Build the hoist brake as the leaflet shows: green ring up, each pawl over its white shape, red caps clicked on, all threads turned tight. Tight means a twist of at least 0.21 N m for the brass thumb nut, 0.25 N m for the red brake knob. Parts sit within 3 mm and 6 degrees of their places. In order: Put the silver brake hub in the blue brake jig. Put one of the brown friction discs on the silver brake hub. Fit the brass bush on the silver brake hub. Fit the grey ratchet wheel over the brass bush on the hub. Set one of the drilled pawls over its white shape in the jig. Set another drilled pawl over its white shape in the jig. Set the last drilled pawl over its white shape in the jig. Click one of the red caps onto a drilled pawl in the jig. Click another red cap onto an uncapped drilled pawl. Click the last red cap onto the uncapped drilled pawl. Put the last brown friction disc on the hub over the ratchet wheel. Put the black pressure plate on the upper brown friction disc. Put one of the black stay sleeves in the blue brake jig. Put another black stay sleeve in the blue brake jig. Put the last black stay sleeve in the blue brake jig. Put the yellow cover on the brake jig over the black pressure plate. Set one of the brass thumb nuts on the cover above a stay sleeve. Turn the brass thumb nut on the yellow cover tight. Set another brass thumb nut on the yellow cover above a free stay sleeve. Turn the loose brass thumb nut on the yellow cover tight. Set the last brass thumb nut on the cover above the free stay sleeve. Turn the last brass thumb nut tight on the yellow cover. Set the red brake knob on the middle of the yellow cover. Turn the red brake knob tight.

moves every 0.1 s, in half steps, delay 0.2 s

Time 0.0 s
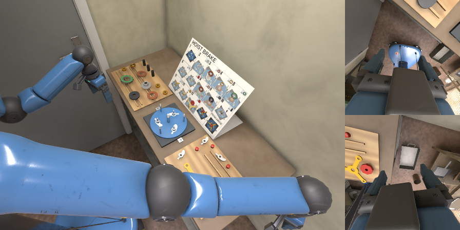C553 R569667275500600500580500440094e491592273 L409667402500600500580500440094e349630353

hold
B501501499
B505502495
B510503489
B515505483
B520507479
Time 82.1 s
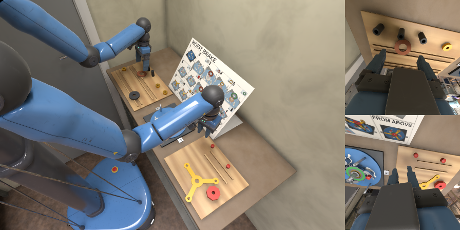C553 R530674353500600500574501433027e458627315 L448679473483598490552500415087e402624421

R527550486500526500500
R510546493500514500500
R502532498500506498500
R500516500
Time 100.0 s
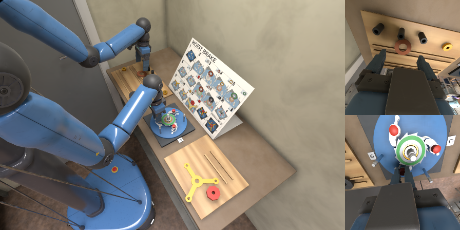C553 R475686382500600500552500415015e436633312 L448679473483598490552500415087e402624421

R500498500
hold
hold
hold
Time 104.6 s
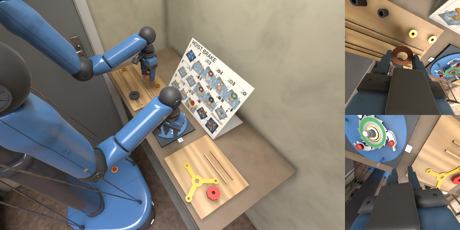C553 R494673350499600501594501465030e433634302 L461673439490599495569503428059e398630405

R560500402498432498500 L552500389504482494500
R557500409498440498500 L554500389504482494500
R549504419498448498500 L552500389504482494500
R538514438498462500500 L550500393502486494500
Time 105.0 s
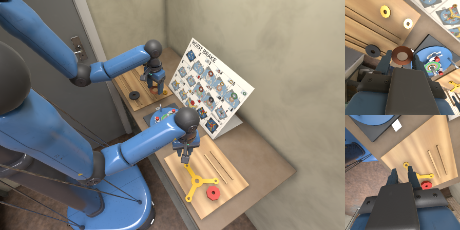C553 R507673328500600501598500518030e434634301 L473673415495600497579502438059e399630398

R526524458498474500500 L546500401500488496500
R515528479500484498500 L539500418500490496500
R506524492500492498500 L528500438500492498500
R500514498 L518504463500496498500
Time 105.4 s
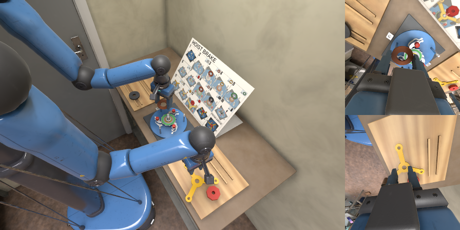C553 R515677314499600500588501547030e438634300 L484673391499600500586501448059e406628391

L509508479500498498500
hold
hold
hold
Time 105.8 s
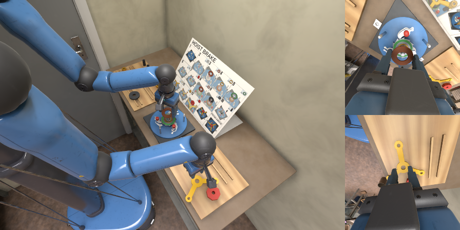C553 R516680313500600500586500550030e438634300 L488675382500600500588500452059e409627388

L500500500
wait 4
R500500502
hold
hold
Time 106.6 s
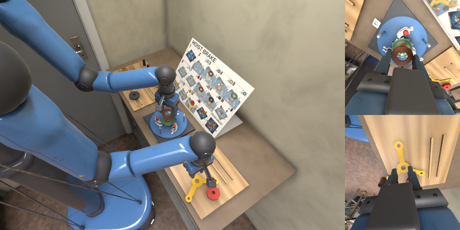C553 R516680313500600500586500550030e438634300 L488675382500600500588500452059e409627388

hold
L500510500504500498500
L500522500506500498500
L498532498508500496500
L498536498510500493500
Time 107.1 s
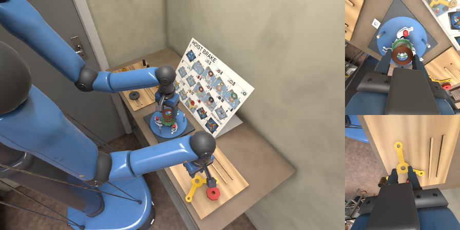C553 R516680313500600500586500550030e438634300 L488676382501600501588500452059e409627388

L498532500508500496500
L498524500506500498500
L500516500
L500512500
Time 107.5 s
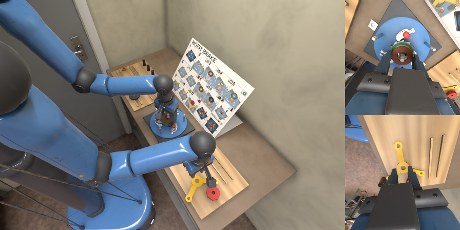C553 R516680313500600500586500550030e438634300 L488683381504600507588500452059e406628387

L502506502
L502500504
L502500504496500500500
L500502502492500504500
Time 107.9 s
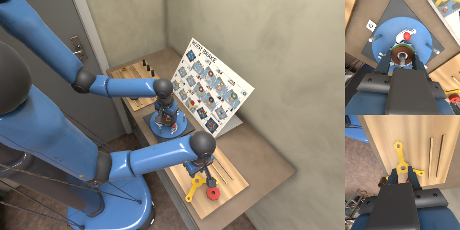C553 R516680313500600500586500550030e438634300 L488686381504600509588500452059e406628387

L500502500490500505500
L500502500490500505500
hold
hold
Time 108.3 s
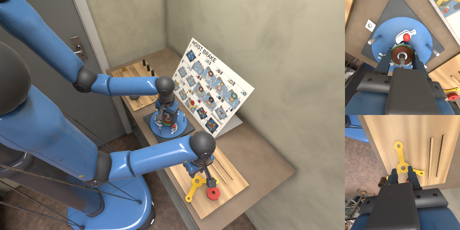C553 R516680313500600500586500550030e438634300 L488686382502600503588500452059e408627388

hold
L500498500500500500510
L500500500500500500508
L500500500
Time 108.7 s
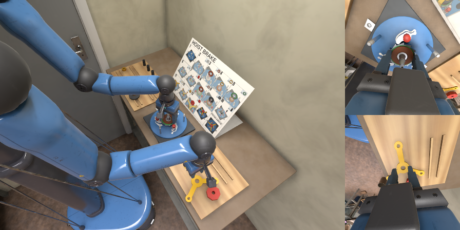C553 R516680313500600500586500550030e438634300 L488686382501600501588500452059e408627388

hold
hold
hold
hold
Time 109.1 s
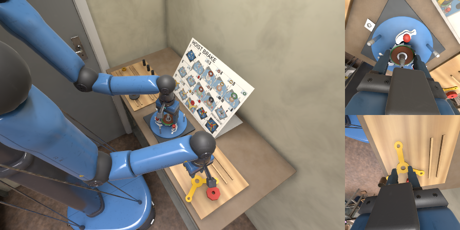C553 R516680313500600500586500550030e438634300 L488686382501600501588500452067e408627388

hold
L500482500500500500504
L498460500
L490444507
L479440517
L460460536
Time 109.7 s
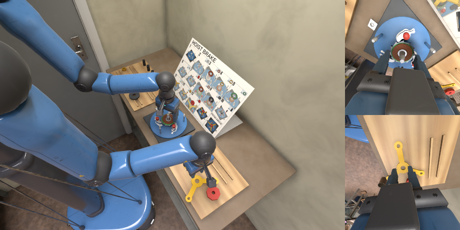C553 R516680313500600500586500550030e438634300 L488681382501600501588500452067e408627388

L443486553
L426498568
L416500577500500502500
L412502579
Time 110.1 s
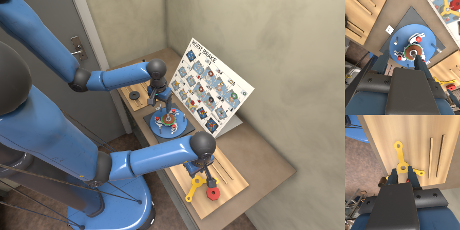C553 R516680313500600500586500550030e438634300 L478673391501600501588499452071e401630391

L414502579
L414500579
L414500579500500502500
L424504572
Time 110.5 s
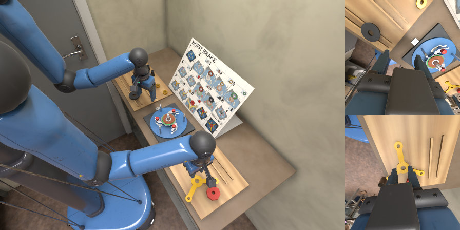C553 R516680313500600500586500550030e438634300 L459673409501600500588499452071e384633393

L435510562
L454530543
L471550526
L487550513
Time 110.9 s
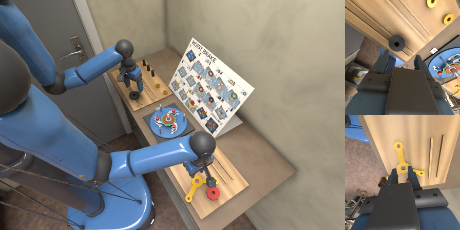C553 R516680313500600500586500550030e438634300 L443675423500600500588500452071e373634391

L496536504
L500516502
L500504500
L500500500
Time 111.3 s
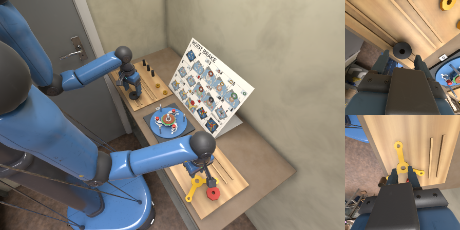C553 R516680313500600500586500550030e438634300 L440684426500600500588500452071e370634389

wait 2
L500518500
L500534500
L498534500
L498526500
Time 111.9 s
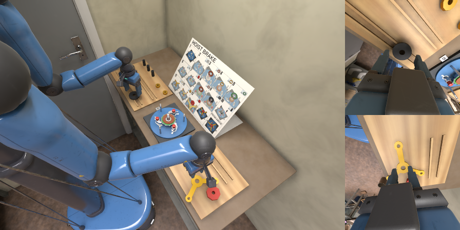C553 R516680313500600500586500550030e438634300 L440686426500600500588500452071e369634389

L498516500
L500504500
hold
hold
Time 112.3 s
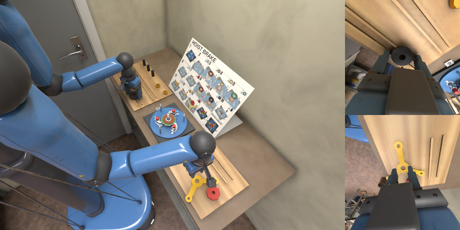C553 R516680313500600500586500550030e438634300 L440692426500600500588500452071e369634389

L500500500498500500476
hold
hold
hold
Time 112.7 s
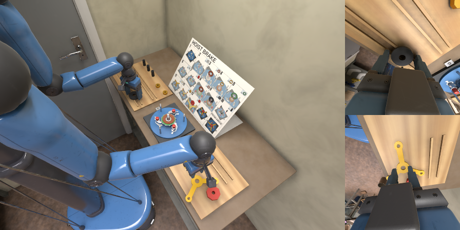C553 R516680313500600500586500550030e438634300 L440692426500600500588500452071e369634389

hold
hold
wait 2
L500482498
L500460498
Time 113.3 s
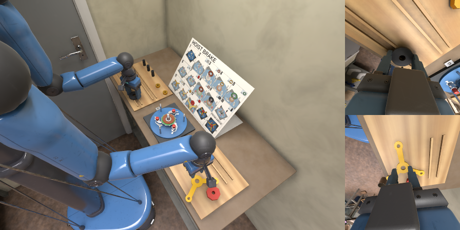C553 R516680313500600500586500550030e438634300 L440692426500600500588500452055e369634389

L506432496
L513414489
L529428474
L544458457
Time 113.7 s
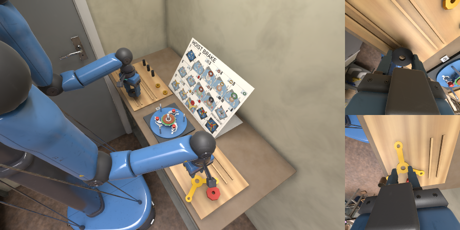C553 R516680313500600500586500550030e438634300 L441684425500600500588500452056e370634389

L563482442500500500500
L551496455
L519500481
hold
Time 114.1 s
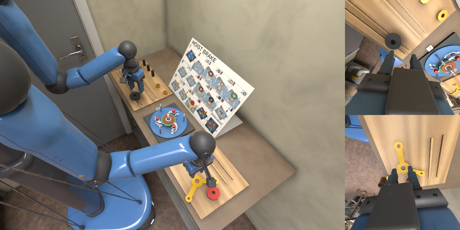C553 R516680313500600500586500550030e438634300 L450673417500600500588500452047e377634392

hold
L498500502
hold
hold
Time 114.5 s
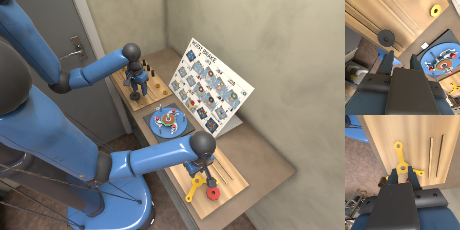C553 R516680313500600500586500550030e438634300 L453673414500600500588500452047e378634393

L494500506500500500524
L485500515
L470508528
L458520536
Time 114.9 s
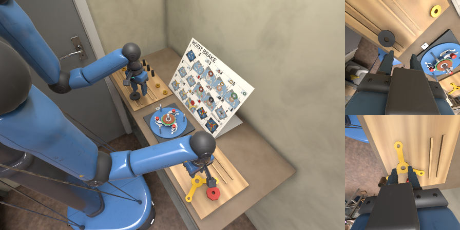C553 R516680313500600500586500550030e438634300 L452673415500600500588500452047e378634393

L456534539
L464544532
L479540521
L490532509
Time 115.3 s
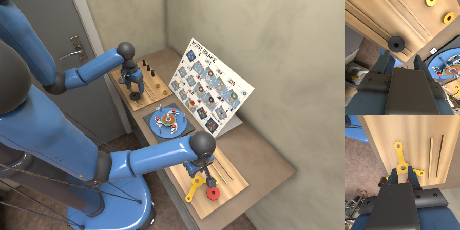C553 R516680313500600500586500550030e438634300 L444678422500600500588500452071e372634391

L498516502
L498504500
hold
hold
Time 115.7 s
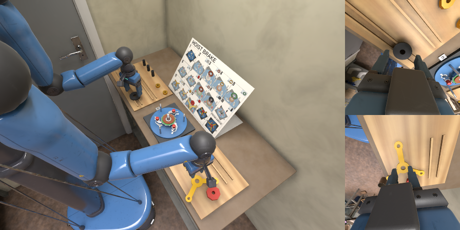C553 R516680313500600500586500550030e438634300 L441685425500600500588500452071e370634390

hold
L502518500
L502534500
L500534500
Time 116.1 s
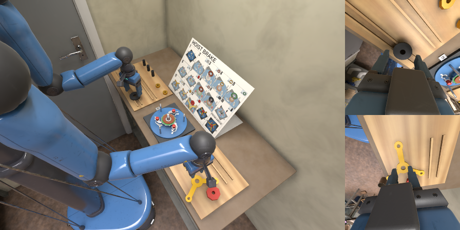C553 R516680313500600500586500550030e438634300 L441685425500600500588500452071e370634389

L498526500500502500500
L498516500
hold
hold
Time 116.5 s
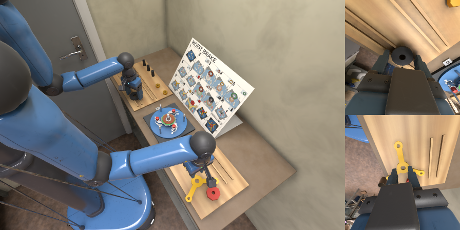C553 R516680313500600500586500550030e438634300 L441692425500600500587500451071e370634389

hold
L500498498500500500476
hold
L500500500
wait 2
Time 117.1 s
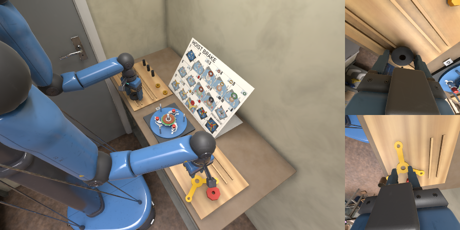C553 R516680313500600500586500550030e438634300 L441692425500600500587500451071e369634389

hold
hold
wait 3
L500476500
L502450498
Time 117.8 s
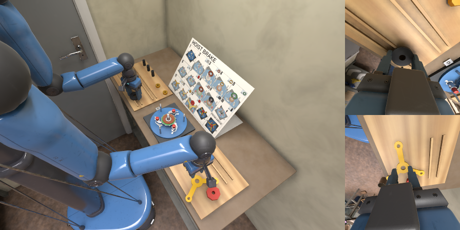C553 R516680313500600500586500550030e438634300 L441692425500600500587500451055e369634389

L510422491
L519408483
L540434464
L559470445
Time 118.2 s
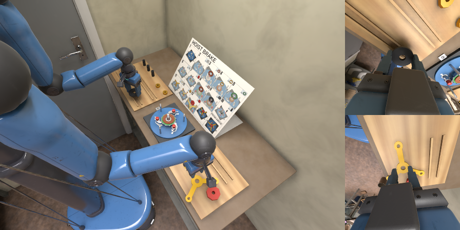C553 R516680313500600500586500550030e438634300 L442682424500600500587500451055e370634390

L578490429
L589498419
L595500412
L595498412
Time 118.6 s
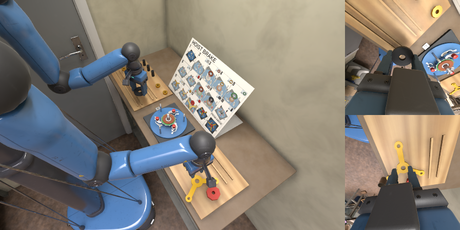C553 R516680313500600500586500550030e438634300 L454673413500600500587500451055e379634393

L591498415
L586498421
L572498434
L555500449
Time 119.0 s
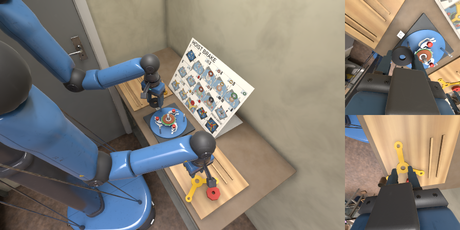C553 R516680313500600500586500550030e438634300 L475673394499600500587501451055e397631392

L534504468
L519506485
L506504494
hold
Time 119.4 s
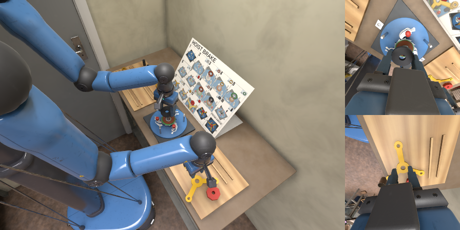C553 R516680313500600500586500550030e438634300 L487674382500600500587500451055e409627388

L500500500
hold
hold
hold
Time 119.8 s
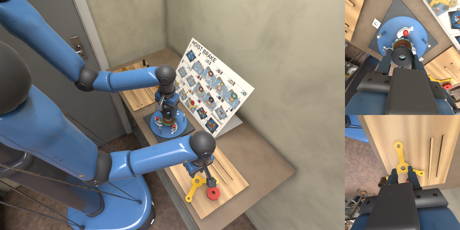C553 R516680313500600500586500550030e438634300 L488675382500600500587500451055e409627388

hold
L498510500
L498522500
L498526500
L500524500
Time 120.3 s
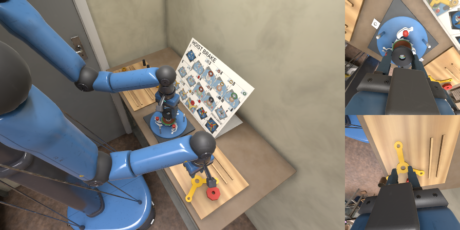C553 R516680313500600500586500550030e438634300 L488677382500600500587500451055e409627388

L500524500
L500522500
L500520500
L500518500
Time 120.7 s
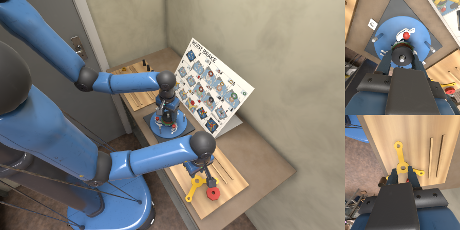C553 R516680313500600500586500550030e438634300 L488682382500600500587500451055e409627388

L500510500
hold
hold
L500500500500498500512
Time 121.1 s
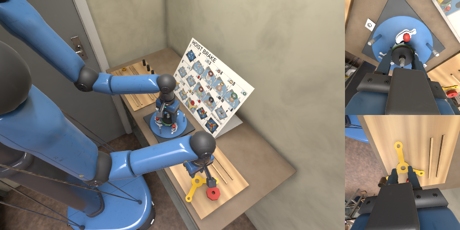C553 R516680313500600500586500550030e438634300 L488686382500600500587500451055e409627388

hold
hold
hold
hold
hold
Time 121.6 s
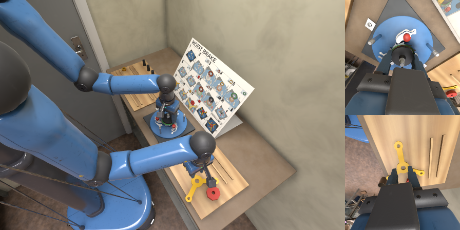C553 R516680313500600500586500550030e438634300 L488686382500600500588500452059e409627388

hold
hold
L500478500
L498456502
L495446516500502500500
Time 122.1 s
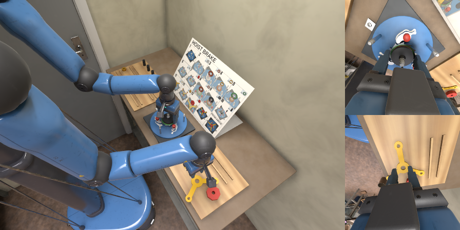C553 R516680313500600500586500550030e438634300 L488685382500600500588500452067e409627388

L490448535500506502500
L481466561500510502500
L475490588500512500500
L470500608500516500500
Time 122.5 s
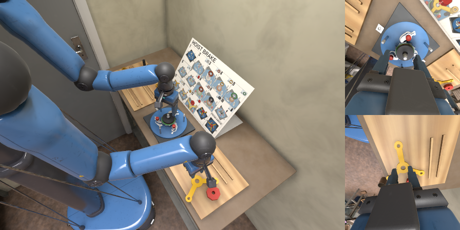C553 R516680313500600500586500550030e438634300 L487674387500600500586500449067e408627389

L469500616500520500500
L465500620502522500500
L465500620502522500500
L467500618502522500500
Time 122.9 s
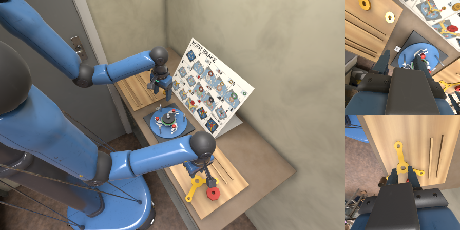C553 R516680313500600500586500550030e438634300 L480674411500600499578499438067e403629396

L467500620502524500500
L467500622502522502500
L467500620502520502500
L469500614500520500500
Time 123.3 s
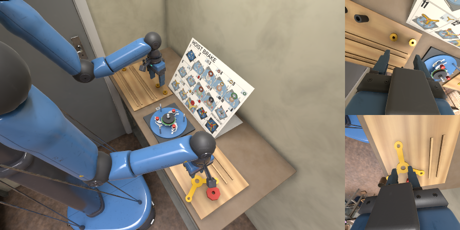C553 R516680313500600500586500550030e438634300 L472674438500600500566500425067e401629403

L470500606500518500500
L477506585502514500500
L483514561502510500500
L490520535
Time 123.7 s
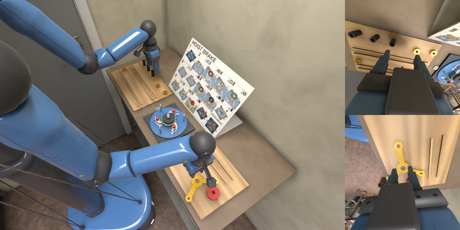C553 R516680313500600500586500550030e438634300 L465674462500600499555499417067e402627413

L497522514502502500500
L500516504
hold
hold
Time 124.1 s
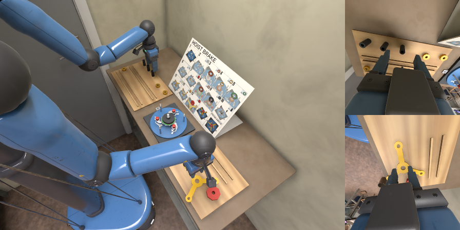C553 R516680313500600500586500550030e438634300 L463678469500600500552500414067e403625417

hold
hold
L498518498500500500461
L498538498
L498542498
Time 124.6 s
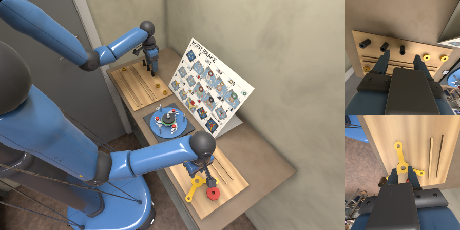C553 R516680313500600500586500550030e438634300 L464679469500600500552500414067e403625417

L500538500
L500530500
L500522500
hold
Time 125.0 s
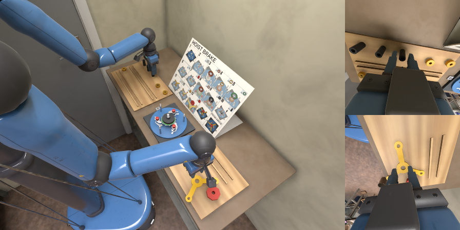C553 R516680313500600500586500550030e438634300 L463688469500600500552500414028e403625417

hold
hold
hold
L500500500500500500484
hold
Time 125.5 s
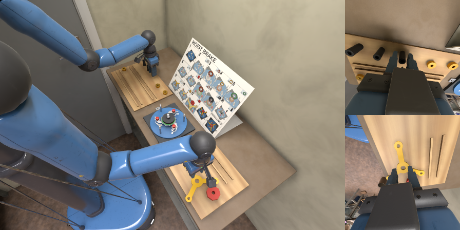C553 R516680313500600500586500550030e438634300 L463690469500600500552500414028e403625417

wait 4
L500500500500500500493
L500500500500500500504
hold
hold
hold
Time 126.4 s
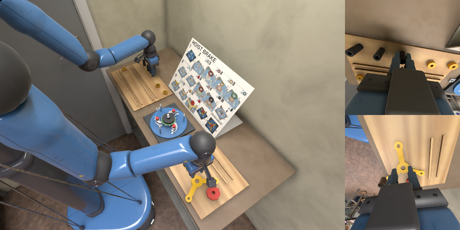C553 R516680313500600500586500550030e438634300 L463690469500600500552500414017e403625417

hold
L500478500
L500454498
L500424492
L503404482
L508422459
